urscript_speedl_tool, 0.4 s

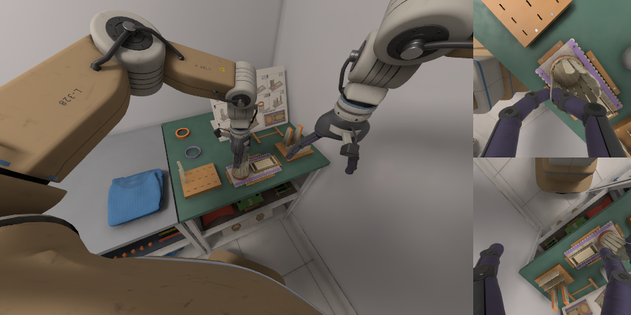R 210 320 250, 0 100 0, -95 0 32, 126, tips 0 -74 146, 0 74 147. L 9 468 365, -1 100 -2, 28 2 96, 0, tips 0 6 146, 0 -8 146. Base. Head 19 50. Camera 587, 0 77 64, 100 0 0

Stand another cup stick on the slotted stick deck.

speedl(in_tool([0.000, 0.000, 0.000, 0.00, 0.00, 0.00]), a=5) # right
rq_move(0) # right
set_thumb([0.000, 0.000, 0.000]) # right
set_index([0.000, 0.000, 0.000]) # right
speedl(in_tool([-0.001, 0.001, 0.006, 0.00, 0.00, 0.00]), a=5) # left
rq_move(255) # left
set_thumb([0.000, 0.017, 0.010]) # left
set_index([0.000, -0.030, 0.013]) # left
set_base([0.000, 0.000, 0.000])
set_head([0.00, 0.00])
